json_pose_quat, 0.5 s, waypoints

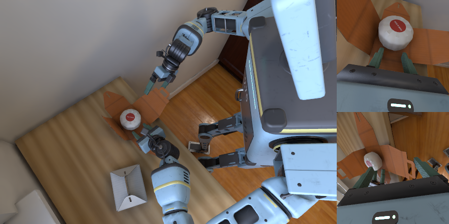R 434 -124 86, 36 38 -85, -59 -62 -53, 110. L 481 55 16, 58 -55 -60, -69 -72 0, 50. Base. Camera 419 327 819, -6 -42 -90, -99 -8 11
{"right": {"position": [0.434, -0.124, 0.086], "rotation": [0.255, -0.893, 0.357, -0.101], "gripper": 0.110}, "left": {"position": [0.481, 0.055, 0.016], "rotation": [0.166, 0.830, -0.332, 0.417], "gripper": 0.050}, "base": [0.000, 0.000, 0.000]}

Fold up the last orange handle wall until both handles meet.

{"right": {"position": [0.514, -0.064, 0.150], "rotation": [0.178, -0.912, 0.364, -0.069]}, "left": {"position": [0.481, 0.057, 0.013], "rotation": [0.164, 0.832, -0.332, 0.413]}}
